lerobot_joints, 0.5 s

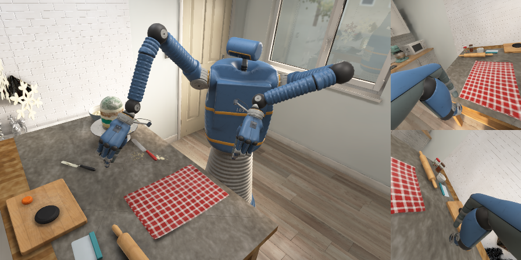R joints 149 29 -26 109 -1 19 -36, 641 -720 143, 9 -34 -94, 97 -16 15, 9, tips 26 50 198, 29 100 200, 11 70 120, -18 65 106. L joints 121 21 63 128 56 59 -57, 547 -61 187, 3 -28 -96, -100 6 -5, 10, tips 26 -50 198, 29 -100 200, 11 -70 120, -18 -65 107. Torso joints 328. Camera 1650 -242 960, -86 -3 -50, -6 100 5
{"right_j1.pos": 148.7, "right_j2.pos": 29.4, "right_j3.pos": -25.7, "right_j4.pos": 109.0, "right_j5.pos": -0.7, "right_j6.pos": 18.8, "right_j7.pos": -36.0, "right_grip.pos": 6, "right_thumb_x.pos": 26.3, "right_thumb_y.pos": 49.6, "right_thumb_z.pos": 198.0, "right_index_x.pos": 28.7, "right_index_y.pos": 99.9, "right_index_z.pos": 200.1, "right_middle_x.pos": 10.5, "right_middle_y.pos": 69.8, "right_middle_z.pos": 119.7, "right_ring_x.pos": -18.4, "right_ring_y.pos": 64.8, "right_ring_z.pos": 106.5, "left_j1.pos": 121.0, "left_j2.pos": 21.5, "left_j3.pos": 63.1, "left_j4.pos": 128.2, "left_j5.pos": 56.3, "left_j6.pos": 58.8, "left_j7.pos": -56.8, "left_grip.pos": 6, "left_thumb_x.pos": 25.9, "left_thumb_y.pos": -49.6, "left_thumb_z.pos": 197.9, "left_index_x.pos": 28.8, "left_index_y.pos": -100.1, "left_index_z.pos": 199.9, "left_middle_x.pos": 11.1, "left_middle_y.pos": -70.4, "left_middle_z.pos": 119.7, "left_ring_x.pos": -18.5, "left_ring_y.pos": -64.6, "left_ring_z.pos": 106.6, "t1.pos": 327.6}

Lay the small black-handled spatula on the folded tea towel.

{"right_j1.pos": 148.1, "right_j2.pos": 27.6, "right_j3.pos": -26.4, "right_j4.pos": 109.1, "right_j5.pos": 0.3, "right_j6.pos": 18.5, "right_j7.pos": -35.5, "right_grip.pos": 6, "right_thumb_x.pos": 26.0, "right_thumb_y.pos": 49.2, "right_thumb_z.pos": 197.7, "right_index_x.pos": 28.5, "right_index_y.pos": 99.7, "right_index_z.pos": 200.0, "right_middle_x.pos": 10.2, "right_middle_y.pos": 69.6, "right_middle_z.pos": 119.3, "right_ring_x.pos": -18.4, "right_ring_y.pos": 64.8, "right_ring_z.pos": 106.2, "left_j1.pos": 122.1, "left_j2.pos": 21.9, "left_j3.pos": 62.6, "left_j4.pos": 128.1, "left_j5.pos": 56.8, "left_j6.pos": 59.7, "left_j7.pos": -57.6, "left_grip.pos": 6, "left_thumb_x.pos": 26.6, "left_thumb_y.pos": -49.0, "left_thumb_z.pos": 198.1, "left_index_x.pos": 28.3, "left_index_y.pos": -100.4, "left_index_z.pos": 200.3, "left_middle_x.pos": 11.0, "left_middle_y.pos": -69.9, "left_middle_z.pos": 119.2, "left_ring_x.pos": -18.5, "left_ring_y.pos": -64.6, "left_ring_z.pos": 106.7, "t1.pos": 327.5}
